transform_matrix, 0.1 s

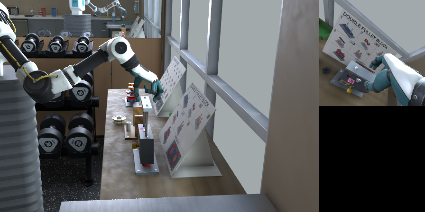R 527 -491 267, 1 4 -100, 96 -26 0, 47, tips 15 16 125, 23 77 126, 6 78 125, -10 40 66, -22 39 60. Base. Camera 59 -1771 661, 36 88 -30, 93 -37 2
matrix: 0.263 0.965 0.007 0.527 0.964 -0.263 0.035 -0.491 0.036 -0.002 -0.999 0.267; gripper: 0.047; thumb: 0.015 0.016 0.125; index: 0.023 0.077 0.126; middle: 0.006 0.078 0.125; ring: -0.010 0.040 0.066; little: -0.022 0.039 0.060
base: 0.000 0.000 0.000

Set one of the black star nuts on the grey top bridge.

matrix: 0.263 0.965 0.019 0.526 0.964 -0.263 0.022 -0.490 0.026 0.012 -1.000 0.307; gripper: 0.060; thumb: 0.015 0.010 0.125; index: 0.023 0.084 0.126; middle: 0.006 0.085 0.125; ring: -0.010 0.040 0.065; little: -0.021 0.039 0.060
